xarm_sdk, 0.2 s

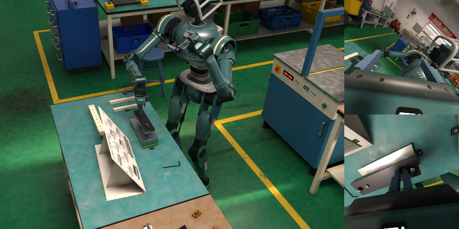R 479 -14 123, 1 0 -100, -57 -82 -1, 9. L 375 162 608, -20 -97 -11, -90 14 41, 110. Base. Camera 1634 1284 1367, -60 -54 -59, -69 72 4
right.set_servo_cartesian([478.8, -14.2, 123.1, -179.7, -0.2, -34.6])
right.set_gripper_position(67)
left.set_servo_cartesian([375.0, 162.3, 607.7, 104.7, -64.7, -25.0])
left.set_gripper_position(850)
base.move(0.0, 0.0, 0.0)

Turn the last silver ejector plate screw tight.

right.set_servo_cartesian([478.4, -13.3, 124.1, -179.5, 0.3, -63.0])
right.set_gripper_position(3)
left.set_servo_cartesian([374.8, 162.4, 607.7, 104.6, -64.7, -25.0])
base.move(0.1, 0.1, 0.0)
